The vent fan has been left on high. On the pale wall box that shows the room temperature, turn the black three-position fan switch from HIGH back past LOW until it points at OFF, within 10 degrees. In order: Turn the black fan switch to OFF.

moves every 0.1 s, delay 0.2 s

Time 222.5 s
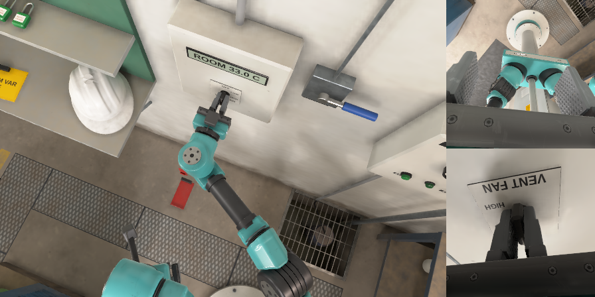C575 R504720347537499593407499537016 L466699229500600499598500518094

R498500496500500500514
R496501490
R492500480500500500519
R488499470
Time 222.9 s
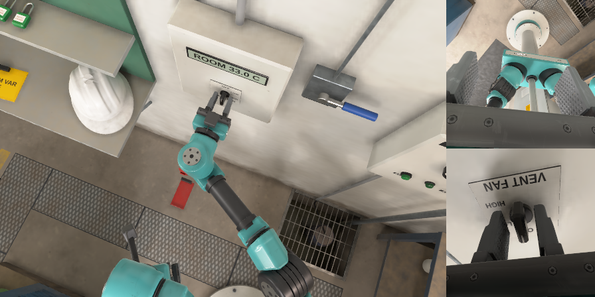C575 R504720345537500593407499537037 L466699228500600499598500518094

R486499465500500501513
R486500464
R487500469
R490500476
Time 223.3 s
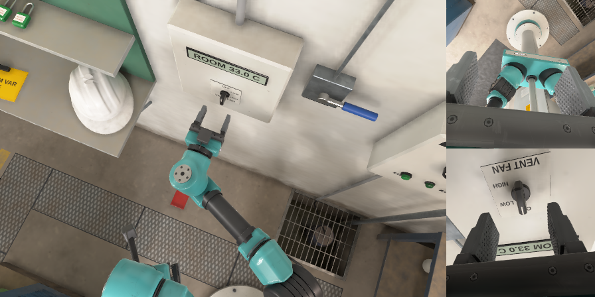C575 R499720332537500593407498537060 L466699228500600499598500518094

R494500486
R498500495
hold
hold
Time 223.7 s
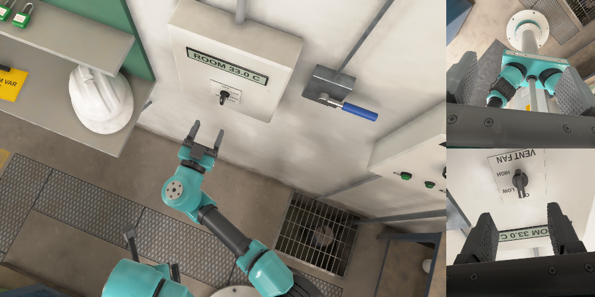C575 R495720324537500593407498537060 L466699229500600499598500518094

hold
hold
hold
hold
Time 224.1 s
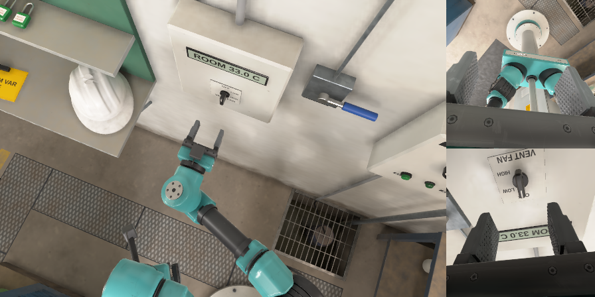C575 R495720323537500593407498537060 L466699228500600499598500518094

hold
hold
hold
hold
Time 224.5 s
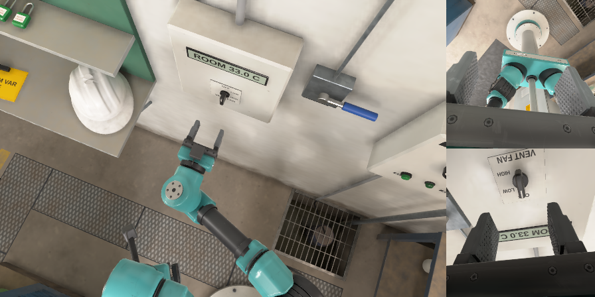C575 R495720324537500593407498537060 L466699228500600499598500518094

hold
hold
hold
hold
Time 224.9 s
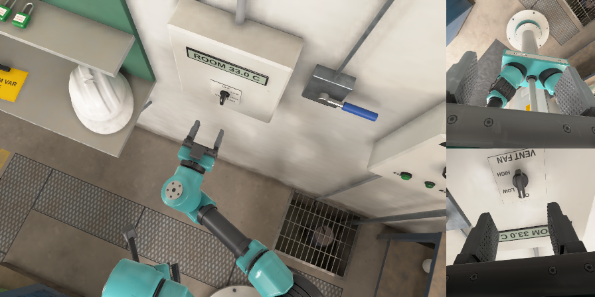C575 R495720324537500593407498537060 L466699228500600499598500518094

done
